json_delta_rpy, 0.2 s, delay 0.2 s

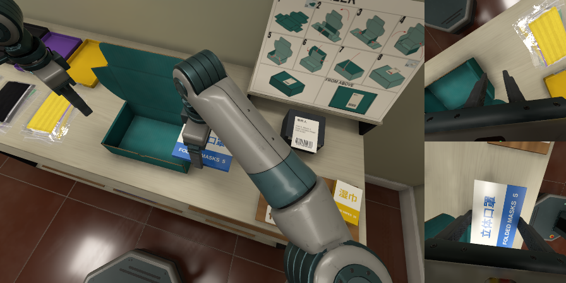R 665 -188 123, 0 0 -100, -100 -1 0, 109. L 667 188 152, 0 0 -100, 37 93 0, 39. Base. Camera 446 -273 629, 42 12 -90, 29 -96 0

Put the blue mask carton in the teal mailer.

{"right": {"position": {"x": 2.7, "y": 47.3, "z": -1.0}, "rotation": {"roll": 0.0, "pitch": -0.2, "yaw": 0.4}, "grip": 0.83}, "left": {"position": {"x": 0.0, "y": 0.3, "z": -0.1}}}
